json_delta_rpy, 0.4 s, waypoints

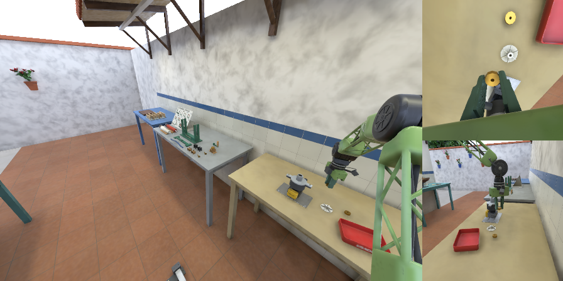R 948 31 124, 0 0 -100, -93 -36 0, 25. Base. Camera 16 247 740, 74 51 -43, 57 -82 0

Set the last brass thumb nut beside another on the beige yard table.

{"arm": {"position": {"x": 10.9, "y": -94.8, "z": -48.2}, "rotation": {"roll": 0.1, "pitch": -0.2, "yaw": -25.8}, "grip": 0.21}}
